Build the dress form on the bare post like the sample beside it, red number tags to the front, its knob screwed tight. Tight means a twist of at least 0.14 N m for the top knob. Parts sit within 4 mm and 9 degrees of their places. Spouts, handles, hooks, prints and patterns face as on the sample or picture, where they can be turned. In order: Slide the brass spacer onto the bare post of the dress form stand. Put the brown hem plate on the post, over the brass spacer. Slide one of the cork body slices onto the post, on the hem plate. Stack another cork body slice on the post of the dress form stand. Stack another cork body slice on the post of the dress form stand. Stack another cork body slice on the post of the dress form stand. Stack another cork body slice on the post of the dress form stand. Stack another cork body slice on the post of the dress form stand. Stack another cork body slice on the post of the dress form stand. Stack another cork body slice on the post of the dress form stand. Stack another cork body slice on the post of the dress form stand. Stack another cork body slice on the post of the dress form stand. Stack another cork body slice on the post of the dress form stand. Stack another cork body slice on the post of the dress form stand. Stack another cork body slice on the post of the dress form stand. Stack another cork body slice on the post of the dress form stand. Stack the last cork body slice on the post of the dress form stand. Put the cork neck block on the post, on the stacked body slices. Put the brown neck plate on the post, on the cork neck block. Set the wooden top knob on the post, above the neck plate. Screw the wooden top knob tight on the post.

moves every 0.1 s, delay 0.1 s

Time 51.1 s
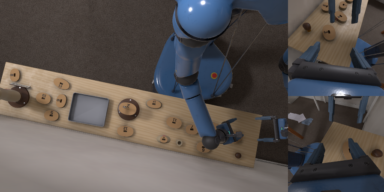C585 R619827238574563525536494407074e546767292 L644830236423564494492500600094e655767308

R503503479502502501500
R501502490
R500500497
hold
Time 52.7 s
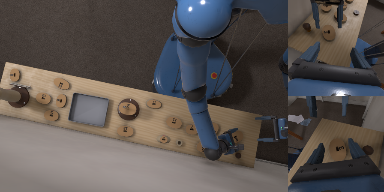C585 R623836226572564526533500406074e552762277 L644829237423564494492500600094e655767308

R501514501
R500510500
R499507500
R500503500
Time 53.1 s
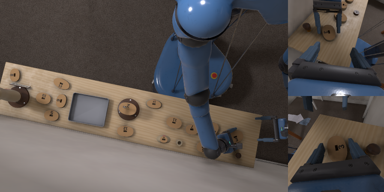C585 R624842226572564525533500406074e555759272 L644829237423564494492500600094e655767308

hold
hold
R499500500499499500467
hold
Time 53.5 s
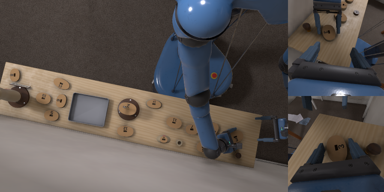C585 R624842226572564525533500406074e555758271 L644829237423564494492500600094e655767308

R500499500500500500500
hold
hold
hold
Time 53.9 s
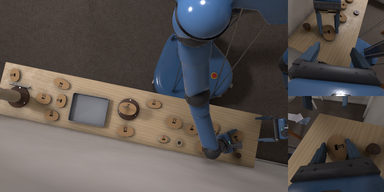C585 R624842226572564525533500406059e555758272 L644829237423564494492500600094e655767308

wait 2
R500495500
R499488500
R496482501499501500500
R492478502496502499500
